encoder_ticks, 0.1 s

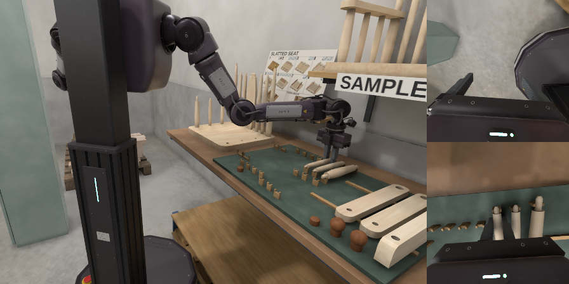R joints 10 30 68 65 21 -95 -43, 220 -741 805, 2 -3 -100, -75 -66 1, 18. L joints 44 43 -124 93 -34 -44 119, 187 269 574, -1 23 -97, -29 -93 -22, 110. Torso joints 741. Base. Camera -720 -475 1162, 93 20 -32, 22 -98 3
2166,2388,2818,2785,2288,971,1557,18,2551,2534,640,3105,1665,1547,3400,110,741,0,0,2048

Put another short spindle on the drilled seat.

2166,2388,2818,2785,2288,971,1557,0,2551,2534,640,3105,1665,1547,3400,110,741,0,0,2048
